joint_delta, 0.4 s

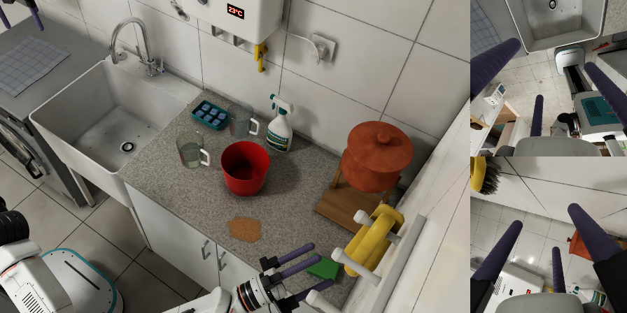R joints 136 115 77 78 -62 -9 -12, 433 -979 482, 78 -53 33, -30 -78 -55, 86. L joints 152 25 41 68 7 -126 68, 614 239 503, 0 0 -100, 0 -100 0, 116. Torso joints 778. Camera 55 -1015 1344, 48 33 -81, 58 -82 0

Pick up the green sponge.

R336492547524436608618500 L500499500498502498501500 T499
